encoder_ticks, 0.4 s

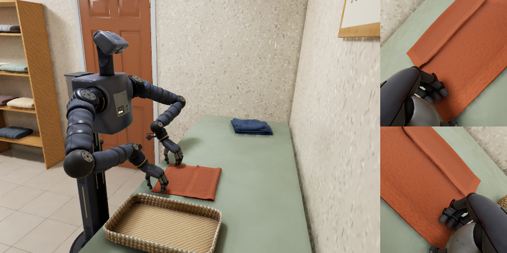R joints 53 55 -102 135 4 -70 84, 356 -139 19, 3 1 -100, 96 27 3, 40, tips 15 20 124, 21 74 125, 4 74 125, -13 74 121, -27 76 109. L joints 58 46 -110 136 4 -79 94, 345 113 19, 2 0 -100, -98 22 -2, 40, tips 15 -19 124, 21 -74 125, 4 -74 125, -12 -75 122, -27 -77 109. Torso joints 719. Base. Camera 783 -1121 691, -25 91 -33, 96 27 2
2645,2670,887,3587,2095,1256,3001,40,15,20,124,21,74,125,4,74,125,-13,74,121,-27,76,109,2713,2574,792,3590,2089,1152,3117,40,15,-19,124,21,-74,125,4,-74,125,-12,-75,122,-27,-77,109,719,0,0,2048

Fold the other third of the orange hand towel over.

2640,2669,886,3582,2089,1259,3003,38,15,22,124,21,73,126,4,72,126,-13,72,121,-28,76,109,2708,2574,791,3585,2084,1155,3118,39,15,-22,124,21,-73,125,4,-73,125,-12,-72,122,-27,-75,109,719,0,0,2048
